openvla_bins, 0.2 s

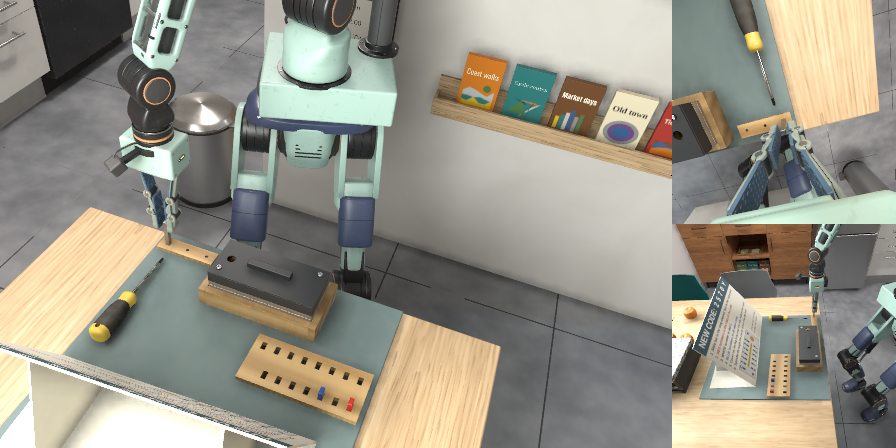R -310 -11 1122, -9 73 68, -93 -30 20, 15. Base. Camera 864, 9 -73 -68

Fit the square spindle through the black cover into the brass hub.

127 132 132 129 127 127 27 128 128 128
